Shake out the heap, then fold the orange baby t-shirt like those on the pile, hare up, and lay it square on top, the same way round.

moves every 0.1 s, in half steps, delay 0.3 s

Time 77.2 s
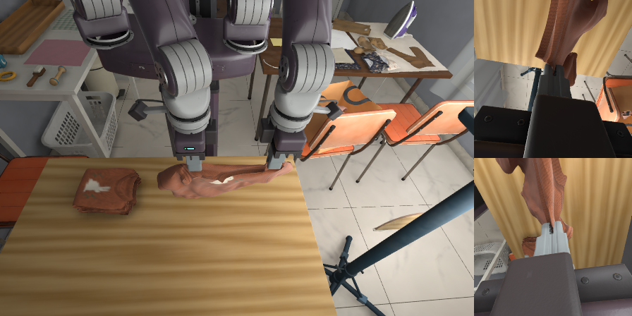C551 R485610325501600502508502400003e452510372 L526610328499600502493498600002e519502380

R488468538 L497468538
R503584413 L511582411
R511656342 L520654342
R507628377 L516626377
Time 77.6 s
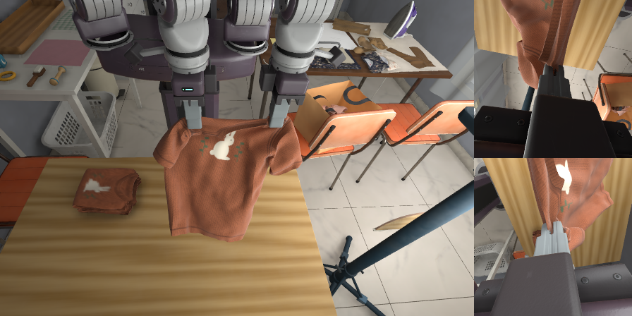C551 R482587349502600498508498400003e445494389 L524587352500600497493503600002e516488402

R496536471 L505534470
R485412589 L491410588
R479342657 L484340658
R480378620 L488378623
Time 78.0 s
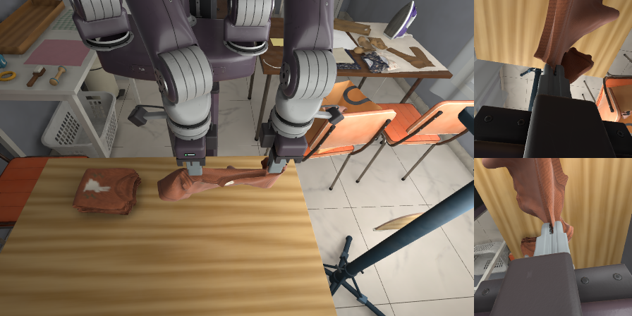C551 R486611324500600503508503400003e452509372 L527611327499600503493497600002e519502380

R489472528 L499472530
R507586407 L513586406
R512656343 L520654342
R505626381 L516624382
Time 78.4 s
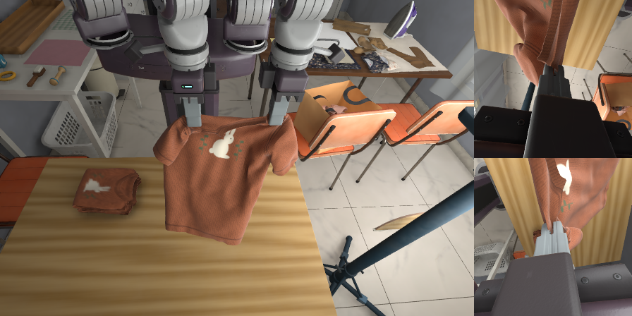C551 R482587349502600498508498400003e445494389 L524587352500600497493503600002e516489402

R496538471 L505536470
R485430568 L492430569
R480376620 L487374621
R485408589 L492406590
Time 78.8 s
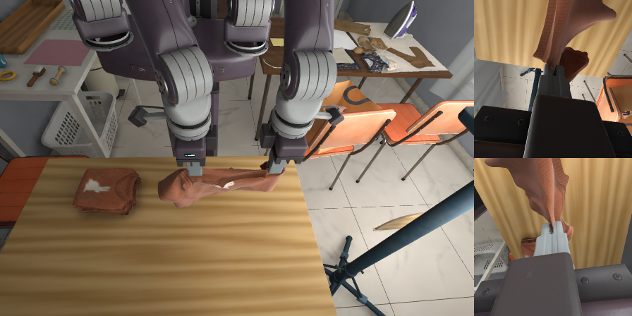C551 R485610324501600503508503400003e452510372 L527610327499600502493498600002e519502379

R493470526 L500470527
hold
L507508478
hold
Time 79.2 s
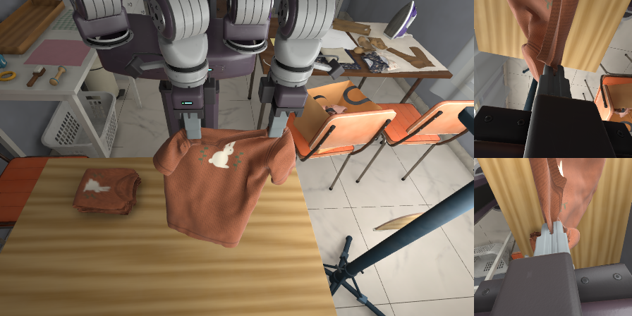C551 R483592344501600498508498400003e447497385 L524592347500600498493502600002e517491397

hold
hold
hold
hold
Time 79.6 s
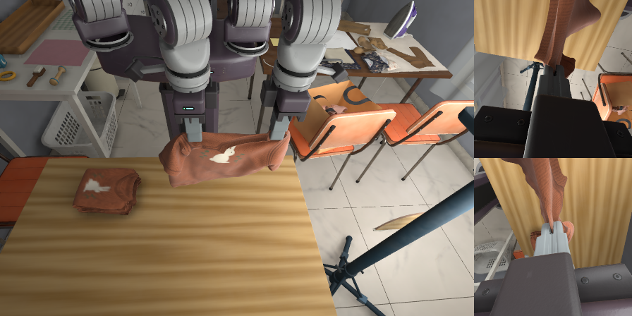C551 R484594339501600501507501400003e447497385 L525594342499600501493499600002e517491397

hold
hold
hold
L500498504
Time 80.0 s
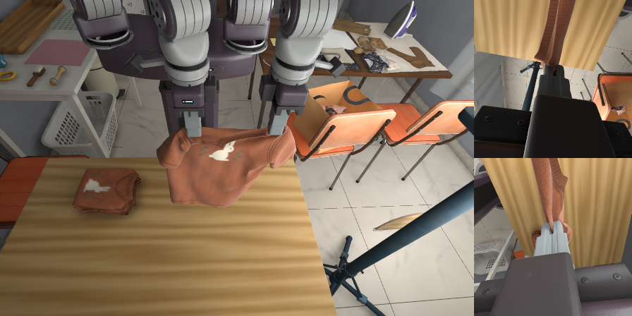C551 R484593341501600500508500400003e447497385 L525593344499600500493500600002e517491397

hold
hold
hold
hold
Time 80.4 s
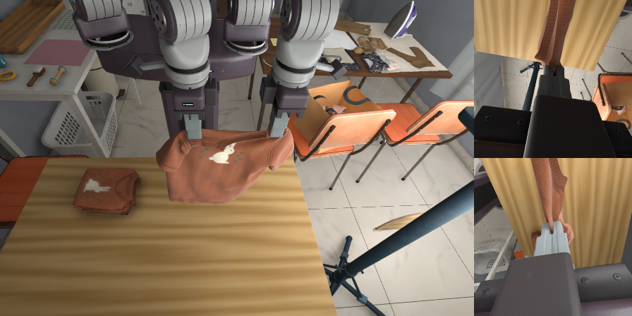C551 R484593341501600501508500400003e447497385 L525593344499600500493500600002e517491397

hold
hold
hold
hold
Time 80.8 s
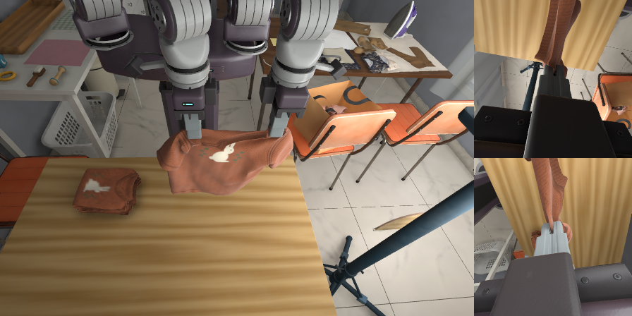C551 R484593340501600501508501400003e447497385 L525593343499600500493500600002e517491397

hold
hold
hold
hold
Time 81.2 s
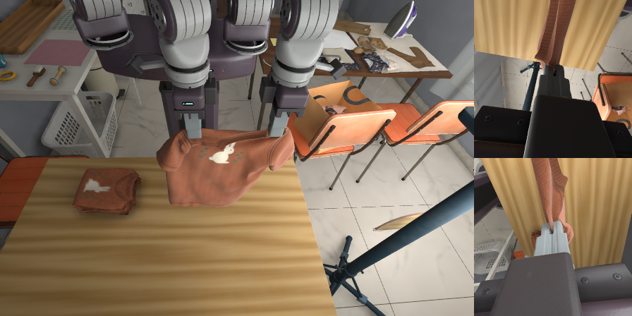C551 R484593341501600501508500400003e447497385 L525593344499600500493500600002e517491397

hold
hold
hold
hold
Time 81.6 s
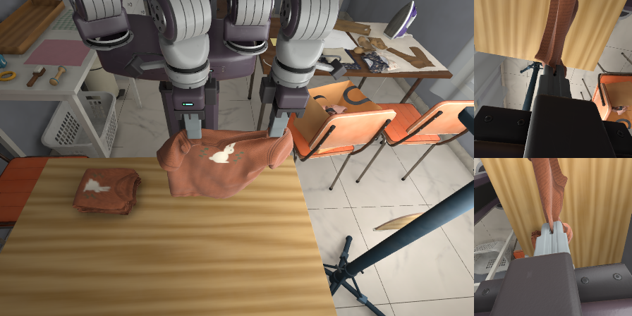C551 R484593341501600501508500400003e447497385 L525593344499600500493500600002e517491397

hold
hold
hold
hold
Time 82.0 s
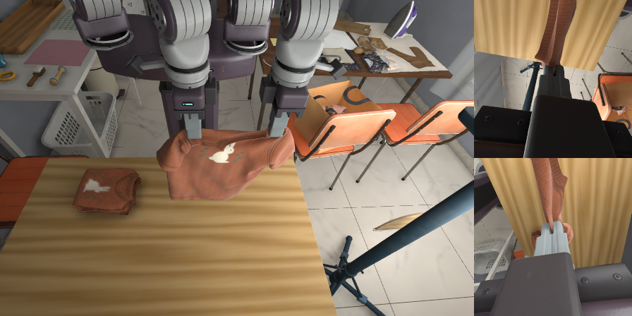C551 R484593341501600501508500400003e447497385 L525593344499600500493500600002e517491397

hold
hold
hold
hold
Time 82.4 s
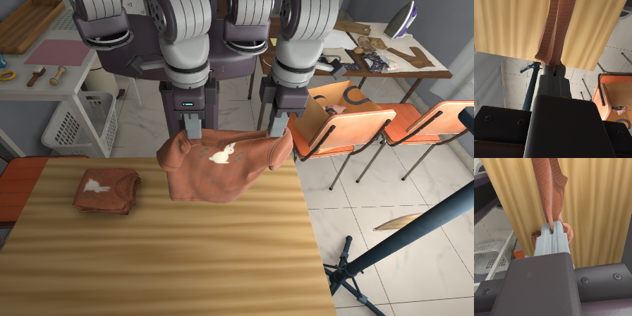C551 R484593341501600501508500400003e447497385 L525593344499600500493500600002e517491397

hold
hold
hold
hold
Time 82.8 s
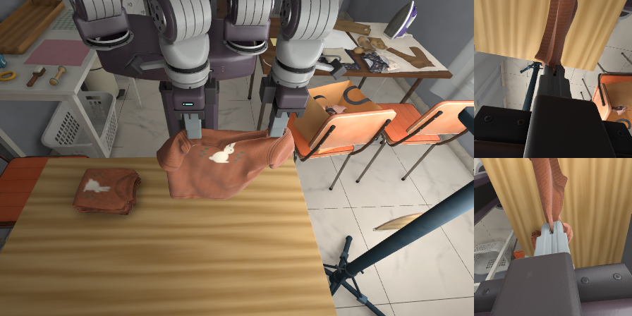C551 R484593341501600501508500400003e447497385 L525593344499600500493500600002e517491397

hold
hold
hold
R503502514499514503500 L512500496501510497500
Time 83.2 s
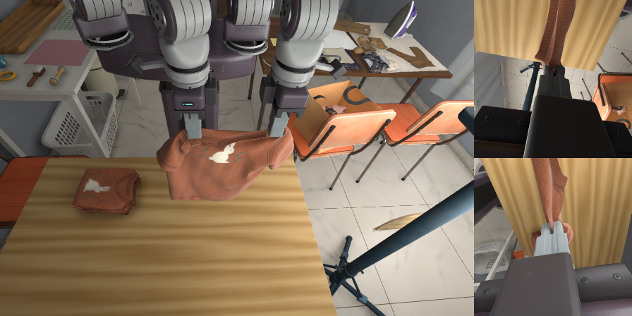C551 R484593341501600501508500400003e447497385 L525593344499600500493500600002e517491397

R513504525499528503500 L522502491501522497500
R518504531501534502500 L525504487499526498500
R519506533501536502500 L523504488499524498500
R521506532501536502500 L521506489499524498500
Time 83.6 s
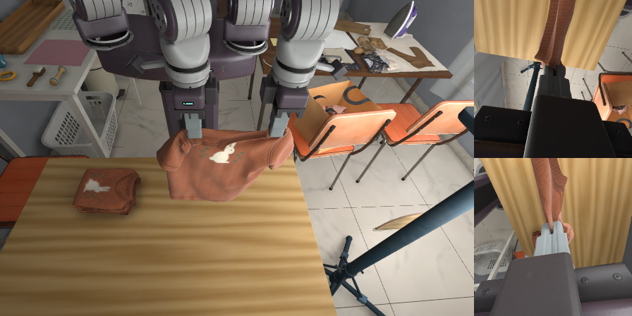C551 R485593343501600500498500400003e448497386 L527593342500600501500499600002e518492395

R521506532503534501500 L520504487499524498500
R521508532503534501500 L519504488499524498500
R521508532501534502500 L517506489499524498500
R521508532501534502500 L516506487498524496500
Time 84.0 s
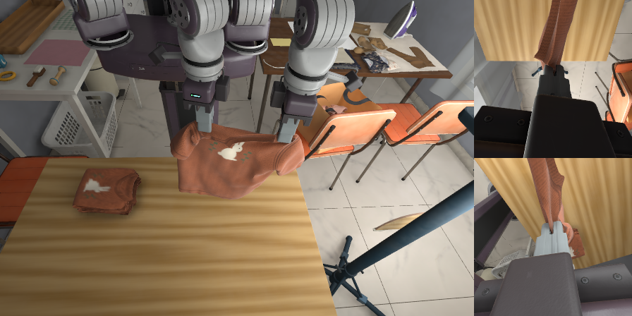C551 R491594349500600500473500404003e450497388 L531595340499600501518499598002e520493392

R523508531501536502500 L514506488498524496500
R523508531503534501500 L512504489497524499500
R524508530503534501500 L512506489497522499500
R524508530503534501500 L511506490499522498500
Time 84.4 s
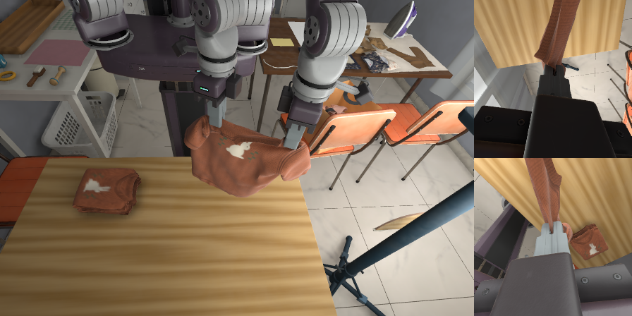C551 R496596354500600500454500411003e454498391 L534596338500600501533499594002e521495390

R524510530500534500500 L509506491499524498500
R526510529500536500500 L507506492497524499500
R529510530503536501500 L505506493497524499500
R532510531503538501500 L505506493499526498500
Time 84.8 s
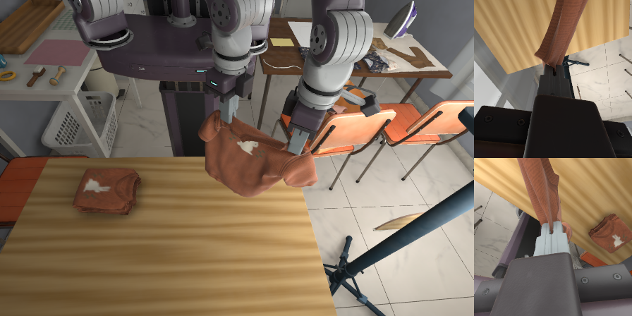C551 R502597359500600500434500425003e457499393 L536598336499600501548499588002e523496387

R532510533503540501500 L504506491499526498500
R534510532503542501500 L503508492497528499500
R536510531502542499500 L502508495497528499500
R538510530500540500500 L501506497497528499500
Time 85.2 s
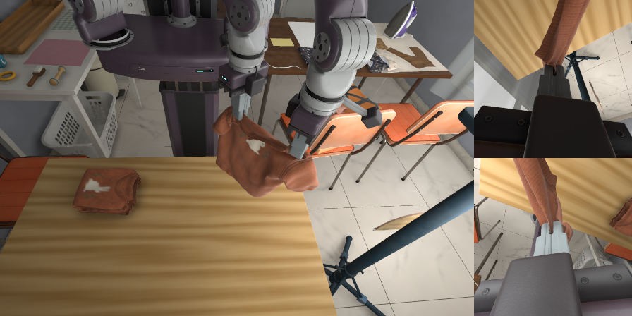C551 R510600366500600500415500448003e462502394 L537600334500600502565499576002e524498385

R537510528500538500500 L498506496497526499500
R533512526502536499500 L499508498497524499500
R531514522502534499500 L499510498497522499500
R527514518502530499500 L497512499497520499500
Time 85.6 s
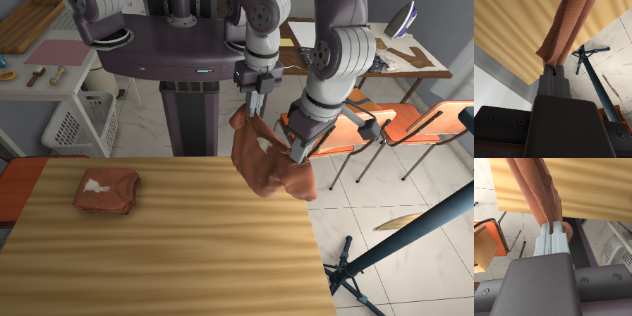C551 R518601370500600499404500471003e468505396 L538602334500600501577499563002e524499384

R522516516503526501500 L497514499497516499500
R514516513502518499500 L497514499497510499500
R507516510502512499500 L497514499497508499500
R502512508 L497508499
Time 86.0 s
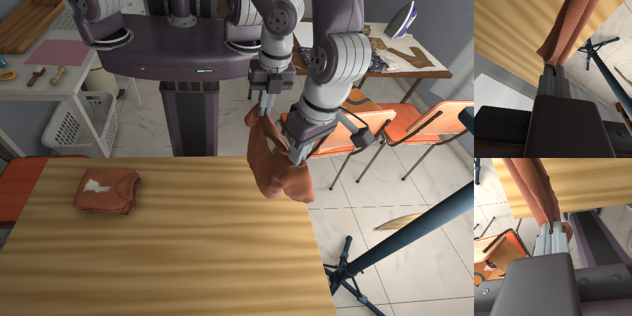C551 R525604374500600500400500493003e472510397 L538604334500600501586500551002e524500383

hold
hold
hold
hold
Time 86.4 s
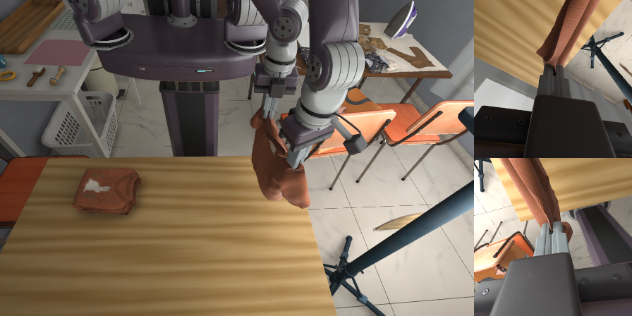C551 R527607374500600500400500499003e474511397 L537607335500600501588500547002e524501383

hold
hold
hold
hold
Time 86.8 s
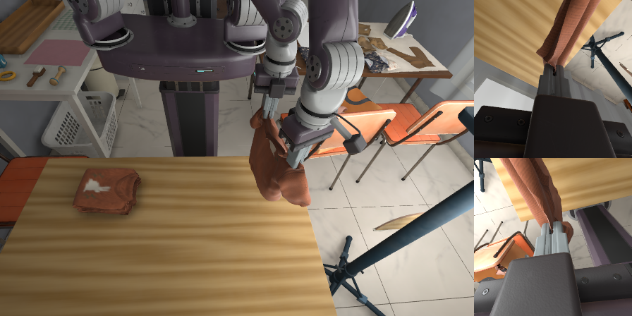C551 R527607375500600500400500499003e474511397 L537607335500600501588500547002e524501383

hold
hold
hold
hold
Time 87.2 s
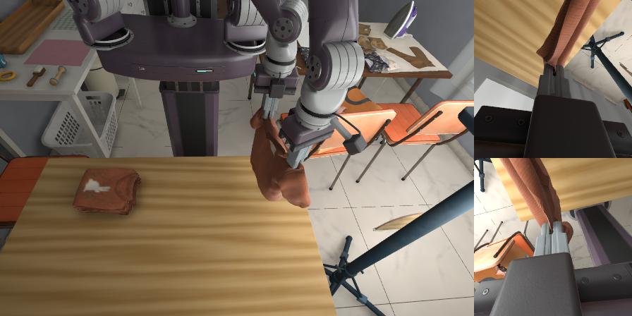C551 R527607375500600500400500499003e474511397 L537607335500600501588500547002e524501383

hold
R496502505e502500499 L498500496e500512504
R494512505 L495510496e499514498
R491524505 L491522496
R485534501 L488532495
R479542499 L483538493
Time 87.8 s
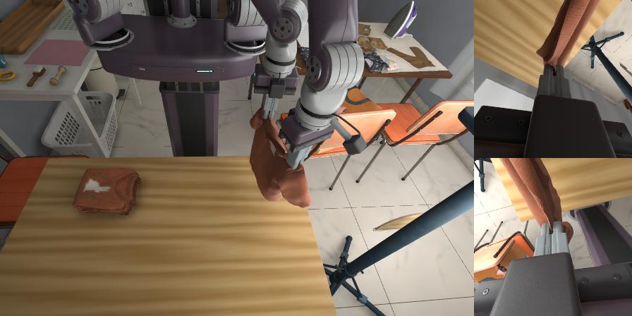C551 R527608375500600500400500499003e474511397 L537609335500600501588499547002e524502383

R478544500 L480542492
R473546500 L478544491
R470548499 L473546491
R466548499 L470546489497500499500
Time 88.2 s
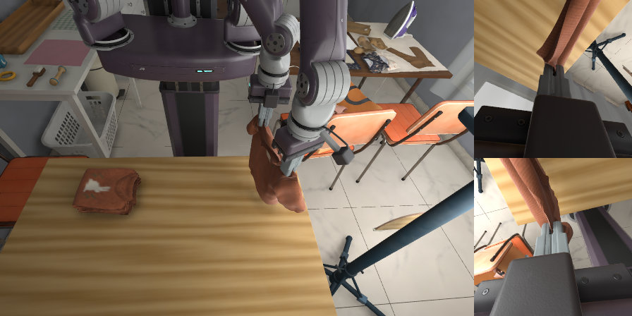C551 R523617374500600500400500499003e475514395 L534617334500600501588499547002e524506379

R462550495 L464548487
R454554494501502497500 L458550488497500499500
R449554492 L452552484498500496500
R444556492501502497500 L449554483
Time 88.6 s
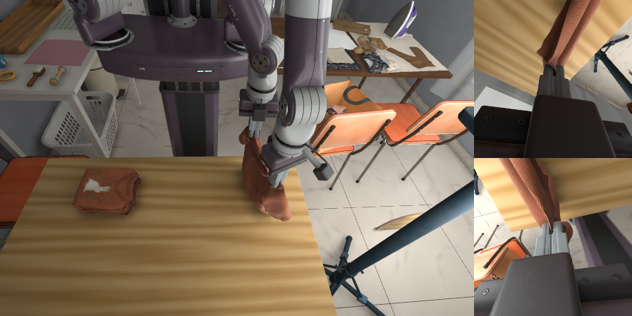C551 R517627372501600500400501499003e476517393 L527628332501600502588499547002e521513373

R442558491501502497500 L446556482496500497500
R443556493501502497500 L446554482496500497500
R443554493501502497500 L447554484498500496500
R442554491501502497500 L446554482498500496500
